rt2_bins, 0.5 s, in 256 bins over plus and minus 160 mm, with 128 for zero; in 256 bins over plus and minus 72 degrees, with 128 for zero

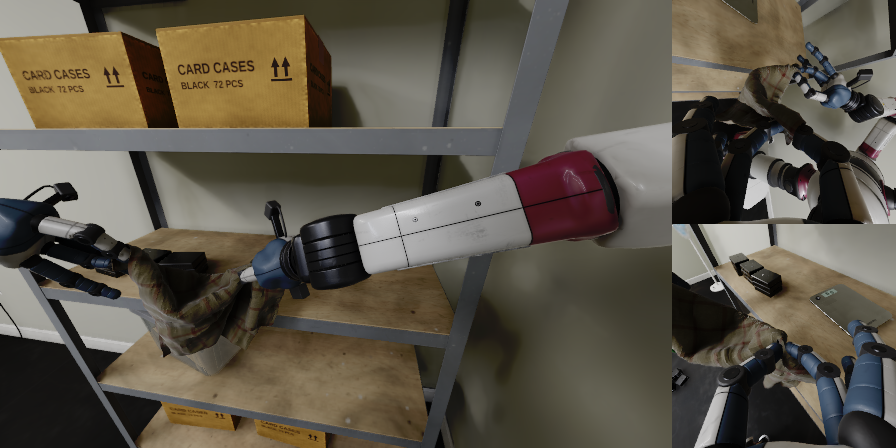R 485 274 1124, 40 77 -50, 89 -46 0, 0, tips 0 -9 145, 23 78 145, 0 7 148, -23 78 145. L 364 424 1188, 48 -69 -54, -11 -66 74, 0, tips 0 9 145, 23 -79 145, 0 -5 148, -23 -77 145. Camera 180 28 1363, 88 28 -38, 30 -95 0

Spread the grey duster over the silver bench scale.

0 107 143 76 138 123 129 255 128 128 128 128 128 128 128 128 128 128 128 128 153 90 179 131 151 145 255 128 128 128 128 128 128 128 128 128 128 128 128
